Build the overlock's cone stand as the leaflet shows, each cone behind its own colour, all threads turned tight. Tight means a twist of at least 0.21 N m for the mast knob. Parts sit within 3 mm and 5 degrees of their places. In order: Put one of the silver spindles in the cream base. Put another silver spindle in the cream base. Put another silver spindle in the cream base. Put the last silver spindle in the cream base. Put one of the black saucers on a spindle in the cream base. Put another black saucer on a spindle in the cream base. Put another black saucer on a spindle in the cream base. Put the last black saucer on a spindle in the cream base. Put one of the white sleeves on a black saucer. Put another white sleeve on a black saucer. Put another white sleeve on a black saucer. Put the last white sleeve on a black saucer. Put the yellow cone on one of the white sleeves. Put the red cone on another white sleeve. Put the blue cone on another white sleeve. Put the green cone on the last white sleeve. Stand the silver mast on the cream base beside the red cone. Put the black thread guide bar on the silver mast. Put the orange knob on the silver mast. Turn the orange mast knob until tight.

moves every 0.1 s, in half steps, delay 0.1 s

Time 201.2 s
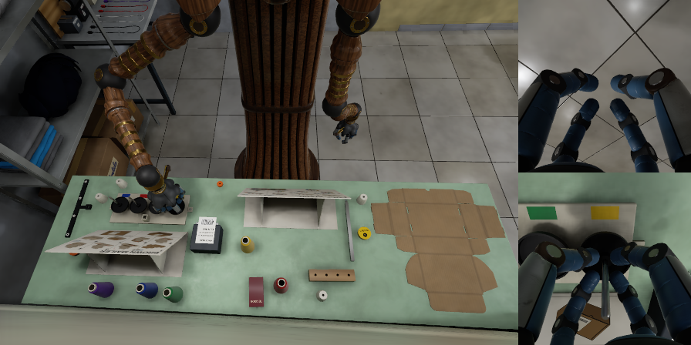C563 R385786356500600500567500426028t500476678i523501678m500524678r477500678e342684447 L616891510500600500400500505029t500524678i525500679m500475679r475500679e568747457

R511396505
R526400509
R554418517
R581442525502498501500
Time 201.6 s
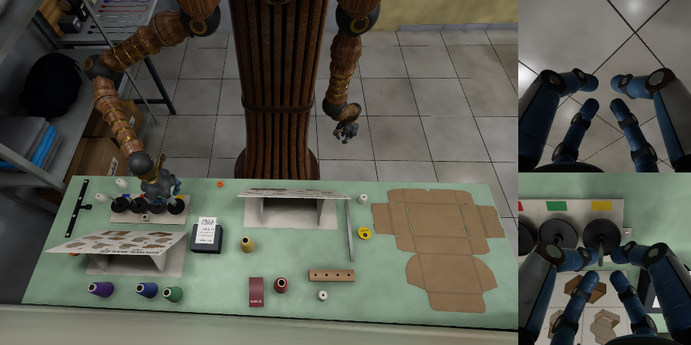C563 R389764358500600499567500426028t500476679i524500679m500524678r476500679e339676447 L616891510500600500400500505029t500524678i525500679m500475679r475500679e568747457

R597464527e506504467
R605478529501498498500e511514461
R608482528501498498500e518526455
R606484527e523532447
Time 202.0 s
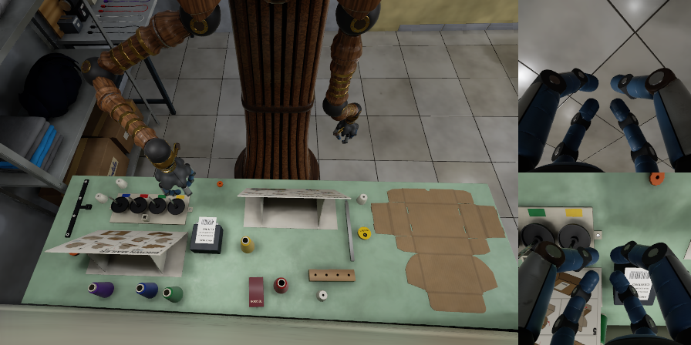C563 R407757363500600499568500427028t500476679i524500679m500524678r476500679e340677442 L616891511500600500400500505029t500524678i525500679m500475679r475500679e568747457

R604484526501498498500
R605486524501496498500
R607484521
R609484522502498501500
